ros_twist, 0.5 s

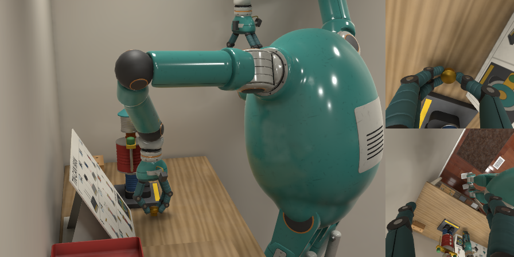R 308 -182 380, 0 -1 -100, -99 17 0, 126, tips 0 -75 146, 12 74 147, -12 74 147. L 287 339 30, 0 0 -100, 46 89 0, 20, tips 0 18 145, 12 -19 147, -12 -19 146. Base. Camera -818 1646 745, 57 -78 -27, -81 -59 -2

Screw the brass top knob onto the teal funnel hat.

right_twist: {linear: {x: 0.000, y: 0.000, z: 0.000}, angular: {x: 0.00, y: 0.00, z: 0.00}}
right_gripper: {position: 0.126}
right_thumb: {thumb_x: 0.000, thumb_y: 0.000, thumb_z: 0.000}
right_index: {index_x: 0.000, index_y: 0.000, index_z: 0.000}
right_middle: {middle_x: 0.000, middle_y: 0.000, middle_z: 0.000}
left_twist: {linear: {x: 0.031, y: -0.014, z: 0.203}, angular: {x: -0.01, y: -0.01, z: 0.22}}
left_gripper: {position: 0.005}
left_thumb: {thumb_x: 0.000, thumb_y: 0.002, thumb_z: 0.001}
left_index: {index_x: 0.000, index_y: 0.000, index_z: 0.000}
left_middle: {middle_x: 0.000, middle_y: 0.000, middle_z: 0.000}
cmd_vel: {linear: {x: 0.000, y: 0.000}, angular: {z: 0.000}}
